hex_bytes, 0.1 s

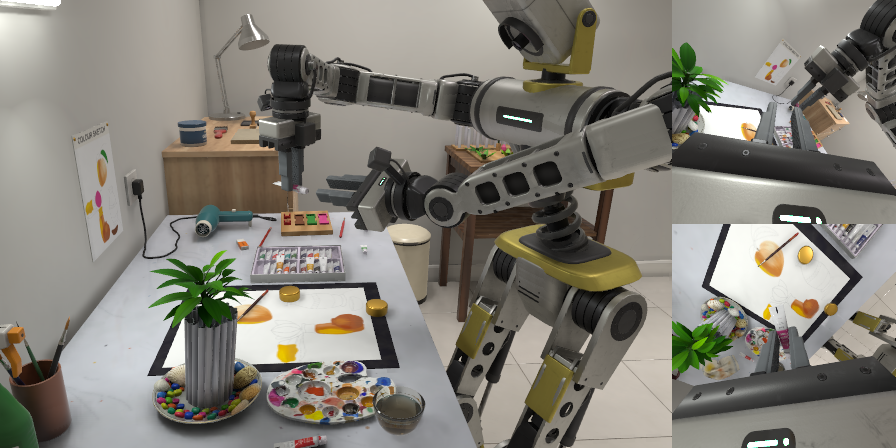R -81 255 942, -2 100 5, 63 -3 78, 15. L -10 230 811, -79 9 60, 50 -47 73, 22. Base. Camera 572, 0 34 94, 100 0 0

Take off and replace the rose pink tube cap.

70873179F80D7927D7E29800800800800800800CDA800800800
